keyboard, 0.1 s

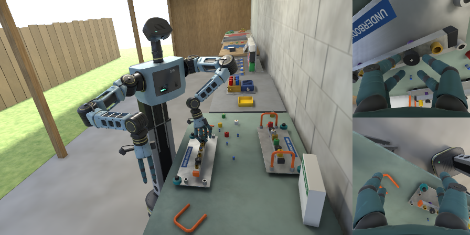R -194 577 748, 1 100 0, -26 0 97, 112, tips 18 -65 131, 19 65 131, -19 65 131, -19 -65 131. L 89 680 1116, 23 95 -20, 64 0 77, 41, tips 19 29 131, 19 -28 131, -19 -21 130, -19 21 130. Base. Camera 1607, -5 43 90, 99 12 0

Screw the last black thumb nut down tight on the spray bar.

L> d1 w3 q12 x1
